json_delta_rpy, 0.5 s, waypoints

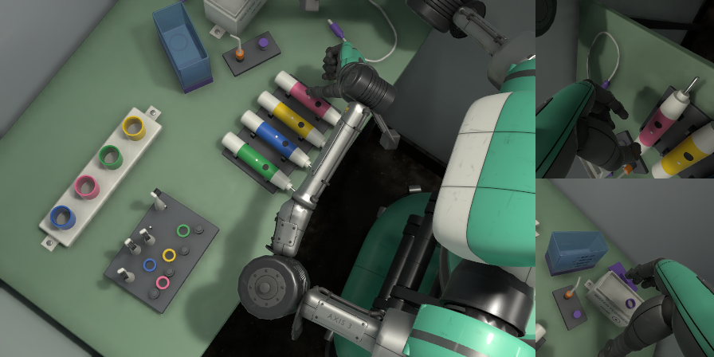R 574 -224 209, 0 0 -100, 100 0 0, 96, tips 15 -12 123, 21 106 124, 4 106 125, -13 107 122, -28 104 102. L 453 -158 76, 64 15 -75, 24 89 38, 22, tips 15 -21 124, 15 -73 126, 6 -43 74, -10 -40 66, -22 -39 60. Base. Camera 344 348 1309, 9 -24 -97, -91 -42 2

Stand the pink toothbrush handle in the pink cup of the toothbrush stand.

{"right": {"position": {"x": 0.1, "y": 0.3, "z": 0.1}}, "left": {"position": {"x": 0.3, "y": 5.0, "z": -13.2}, "rotation": {"roll": 0.2, "pitch": -6.4, "yaw": -1.8}, "thumb": {"thumb_x": -0.1, "thumb_y": -0.1, "thumb_z": 0.0}, "index": {"index_x": -0.1, "index_y": 0.2, "index_z": 0.0}, "middle": {"middle_x": 0.0, "middle_y": -0.1, "middle_z": -0.3}, "ring": {"ring_x": 0.0, "ring_y": 0.0, "ring_z": -0.4}, "little": {"little_x": 0.2, "little_y": -0.1, "little_z": -0.6}}, "base": {"forward": 0.1, "left": 0.0, "turn_left": 0.0}}
